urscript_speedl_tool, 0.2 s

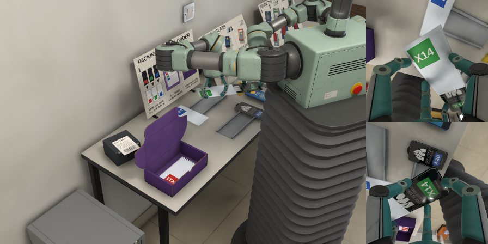R 310 941 1555, 1 100 0, 64 -1 -77, 72, tips 0 -44 146, 37 19 147, -41 24 147. L 130 943 1497, 1 100 0, -20 0 98, 79, tips 0 57 147, 35 -25 146, -34 -25 146. Base. Camera 1134, 0 60 80, 100 0 0

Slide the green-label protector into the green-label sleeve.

speedl(in_tool([0.002, 0.001, 0.000, 0.00, 0.00, 0.00]), a=5) # right
rq_move(151) # right
set_thumb([0.000, -0.010, 0.004]) # right
set_index([0.014, 0.008, 0.003]) # right
set_middle([-0.009, 0.006, 0.003]) # right
speedl(in_tool([0.000, 0.000, 0.000, 0.00, 0.00, 0.00]), a=5) # left
rq_move(140) # left
set_thumb([0.000, 0.000, 0.000]) # left
set_index([0.000, 0.000, 0.000]) # left
set_middle([0.000, 0.000, 0.000]) # left
set_base([0.000, 0.000, 0.00])
